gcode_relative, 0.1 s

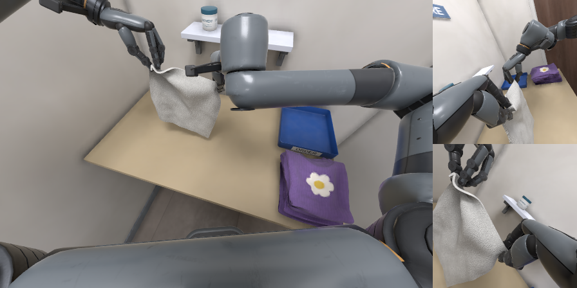R 526 -39 273, 24 1 -97, 97 7 24, 0, tips 16 38 124, 24 51 125, 6 53 126, -13 48 121. L 553 137 331, -19 -27 -94, -19 95 -23, 0, tips 17 -34 124, 24 -51 125, 6 -51 123, -13 -48 121. Base. Head -4 55. Camera 122 -5 538, 57 -4 -82, -7 -100 0

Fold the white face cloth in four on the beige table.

T1 G91 G1 X-2.5 Y-5.1 Z1.2 A-2.2 B-1.0 C-1.5 S0.0
T2 G91 G1 X-3.0 Y-1.5 Z-7.0 A0.0 B-0.6 C-0.2 S0.0
